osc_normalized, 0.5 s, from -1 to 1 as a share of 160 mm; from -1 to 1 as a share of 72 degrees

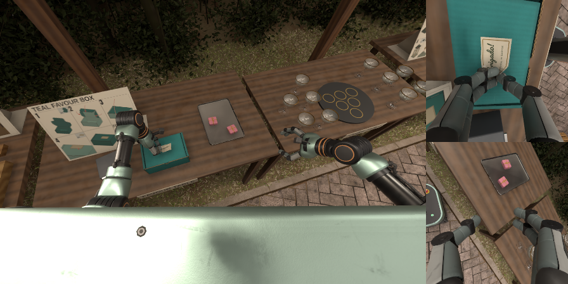R 432 -291 226, 50 42 -76, 87 -23 45, 57, tips 0 -38 145, 12 37 147, -12 36 147. L 464 264 97, -4 -15 -99, -95 -31 9, 0, tips 0 8 146, 12 -5 145, -12 -6 146. Base. Camera 118 -1 825, 47 0 -88, -1 -100 0

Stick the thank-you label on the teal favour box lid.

[-0.004, 0.000, 0.001, 0.000, 0.000, 0.000, 0.09, 0.000, 0.000, 0.000, 0.000, 0.000, 0.000, 0.000, 0.000, 0.000, 0.000, 0.002, -0.011, 0.051, 0.019, -0.007, 1.00, 0.000, 0.080, 0.031, 0.000, -0.060, 0.023, 0.000, -0.055, 0.017, 0.000, 0.000, 0.000]
